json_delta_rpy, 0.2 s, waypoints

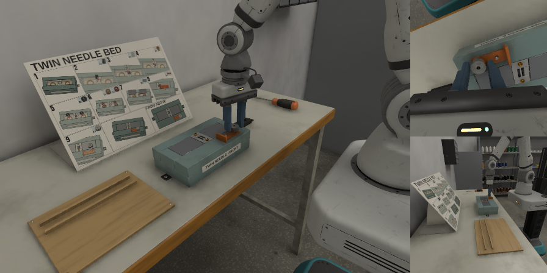R 423 89 887, 0 0 -100, 30 95 0, 31. Base. Camera 38 640 1229, 58 -65 -49, -76 -65 -4

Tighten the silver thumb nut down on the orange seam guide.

{"arm": {"position": {"x": 0.2, "y": 0.2, "z": 0.0}, "rotation": {"roll": 0.0, "pitch": 0.0, "yaw": 18.0}, "grip": 0.18}}
